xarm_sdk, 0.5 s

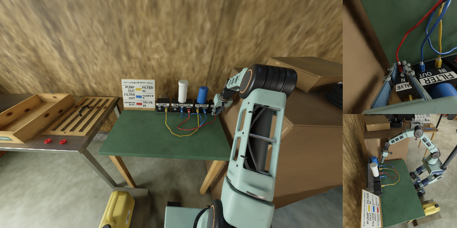R 684 -155 61, 31 1 -95, -1 100 0, 17. Base. Head 3 41. Camera 4 140 615, 76 4 -65, 6 -100 0
arm.set_servo_cartesian([684.0, -154.8, 60.6, 179.7, 18.0, -179.7])
arm.set_gripper_position(105)
base.move(0.0, 0.0, 0.0)
head.move(3.2, 40.5)

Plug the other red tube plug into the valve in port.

arm.set_servo_cartesian([691.1, -154.6, 60.1, 179.8, 18.1, -179.7])
arm.set_gripper_position(0)
head.move(3.1, 40.6)
